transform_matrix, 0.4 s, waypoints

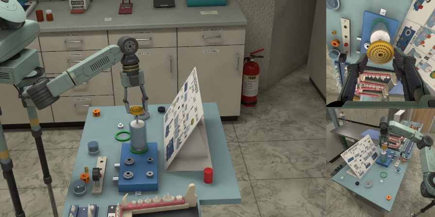R 747 -114 244, 14 -20 -97, 86 50 2, 55. Base. Camera 1231 -1505 1090, -23 83 -50, 97 24 -3
matrix: -0.482 0.865 0.141 0.747 0.841 0.502 -0.201 -0.114 -0.245 0.022 -0.969 0.244; gripper: 0.055
base: 0.000 0.000 0.000

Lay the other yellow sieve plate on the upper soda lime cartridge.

matrix: -0.481 0.865 0.141 0.748 0.842 0.501 -0.200 -0.113 -0.244 0.023 -0.970 0.239; gripper: 0.051
